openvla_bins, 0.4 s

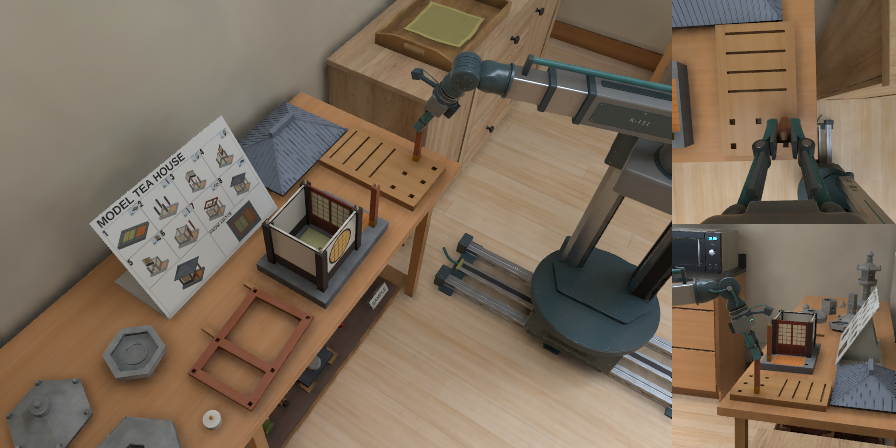R 235 -275 1528, -33 39 86, 57 -64 51, 15. Base. Camera 1182, 0 -63 -78

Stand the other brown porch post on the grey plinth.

128 120 118 128 128 128 0 128 128 128
